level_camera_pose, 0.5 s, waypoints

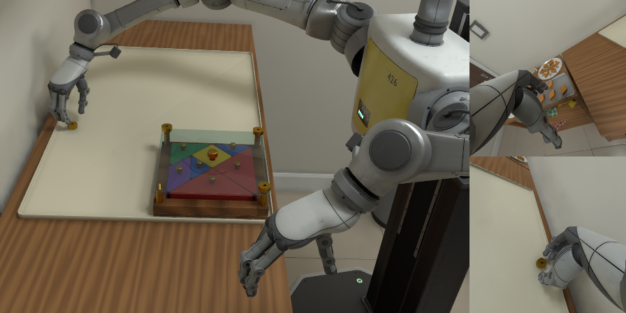R -379 766 1266, 2 100 3, -60 4 -80, 37, tips 14 24 134, 25 78 136, 7 77 135, -11 44 71. L 112 576 557, 0 100 0, 97 0 24, 104, tips 9 10 133, 25 -112 135, 6 -113 135, -11 -113 131. Base. Camera 810, 3 57 82, 100 -6 0
R405692566502600503440504420037t500500500i500500500m500500500r500500500 L528644389500600500597500524104t500500500i500500500m500500500r500500500 B500500500

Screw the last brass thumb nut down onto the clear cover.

R405692564500600499440499420037
